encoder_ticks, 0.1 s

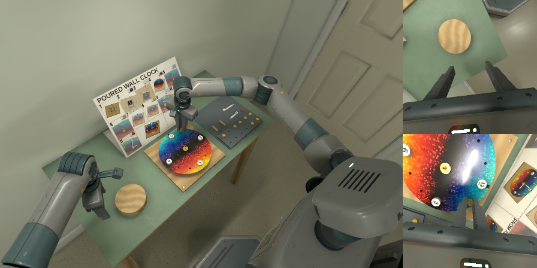R joints 81 30 -81 85 -98 93 -49, 682 -172 57, 0 0 -100, 98 22 0, 14. L joints 106 50 -102 106 -81 87 -60, 586 286 155, 0 0 -100, -90 44 0, 80. Torso joints 651. Base. Camera 198 318 980, 35 -47 -81, -73 -68 8
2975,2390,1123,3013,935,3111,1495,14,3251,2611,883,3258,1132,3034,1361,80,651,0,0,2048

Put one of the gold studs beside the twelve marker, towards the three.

2972,2388,1121,3015,933,3109,1499,6,3251,2611,883,3258,1132,3034,1361,80,651,0,0,2048
